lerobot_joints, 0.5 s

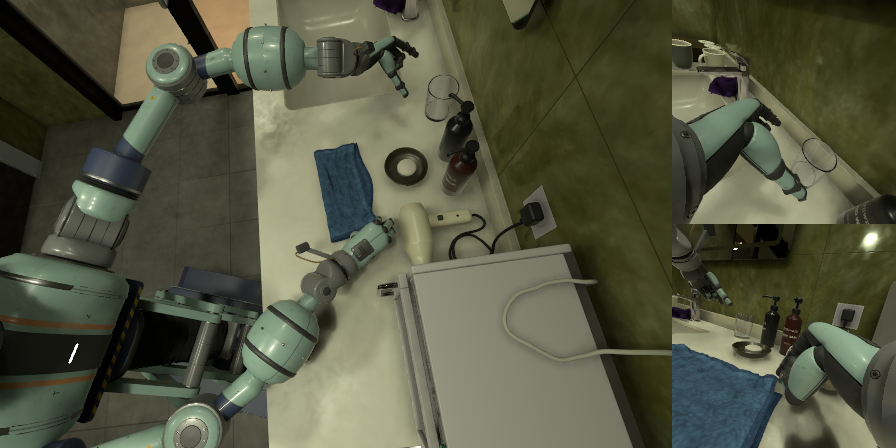R joints 78 -21 -90 46 -151 15 -105, 592 391 35, 15 67 -73, 69 46 56, 0, tips 21 44 80, 18 48 124, 6 44 75, -10 40 66. L joints -48 103 43 71 59 -40 113, 606 742 128, 75 -6 -66, -7 -100 1, 72, tips 15 12 123, 15 -105 123, 7 -44 74, -10 -40 66. Torso joints 245. Camera 626 138 774, -17 29 -94, 97 21 -11
{"right_j1.pos": 77.9, "right_j2.pos": -21.4, "right_j3.pos": -89.8, "right_j4.pos": 46.0, "right_j5.pos": -151.1, "right_j6.pos": 14.8, "right_j7.pos": -105.0, "right_grip.pos": 0, "right_thumb_x.pos": 21.4, "right_thumb_y.pos": 43.6, "right_thumb_z.pos": 80.4, "right_index_x.pos": 17.7, "right_index_y.pos": 47.5, "right_index_z.pos": 124.5, "right_middle_x.pos": 6.2, "right_middle_y.pos": 43.9, "right_middle_z.pos": 74.6, "right_ring_x.pos": -9.9, "right_ring_y.pos": 40.2, "right_ring_z.pos": 66.3, "left_j1.pos": -47.7, "left_j2.pos": 102.5, "left_j3.pos": 42.6, "left_j4.pos": 70.5, "left_j5.pos": 59.0, "left_j6.pos": -40.4, "left_j7.pos": 112.9, "left_grip.pos": 75, "left_thumb_x.pos": 14.8, "left_thumb_y.pos": 12.3, "left_thumb_z.pos": 122.9, "left_index_x.pos": 15.0, "left_index_y.pos": -105.4, "left_index_z.pos": 123.5, "left_middle_x.pos": 6.5, "left_middle_y.pos": -43.6, "left_middle_z.pos": 74.0, "left_ring_x.pos": -9.8, "left_ring_y.pos": -40.3, "left_ring_z.pos": 65.9, "t1.pos": 245.1}

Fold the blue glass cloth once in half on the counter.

{"right_j1.pos": 76.6, "right_j2.pos": -21.4, "right_j3.pos": -89.0, "right_j4.pos": 46.2, "right_j5.pos": -152.9, "right_j6.pos": 15.0, "right_j7.pos": -104.9, "right_grip.pos": 0, "right_thumb_x.pos": 21.4, "right_thumb_y.pos": 43.7, "right_thumb_z.pos": 80.3, "right_index_x.pos": 17.3, "right_index_y.pos": 47.7, "right_index_z.pos": 124.4, "right_middle_x.pos": 6.2, "right_middle_y.pos": 43.9, "right_middle_z.pos": 74.5, "right_ring_x.pos": -9.8, "right_ring_y.pos": 39.9, "right_ring_z.pos": 66.7, "left_j1.pos": -47.7, "left_j2.pos": 102.5, "left_j3.pos": 42.6, "left_j4.pos": 70.5, "left_j5.pos": 59.0, "left_j6.pos": -40.4, "left_j7.pos": 112.9, "left_grip.pos": 75, "left_thumb_x.pos": 14.8, "left_thumb_y.pos": 12.0, "left_thumb_z.pos": 122.5, "left_index_x.pos": 15.0, "left_index_y.pos": -106.2, "left_index_z.pos": 123.4, "left_middle_x.pos": 6.5, "left_middle_y.pos": -43.4, "left_middle_z.pos": 73.5, "left_ring_x.pos": -9.8, "left_ring_y.pos": -40.3, "left_ring_z.pos": 65.9, "t1.pos": 245.1}
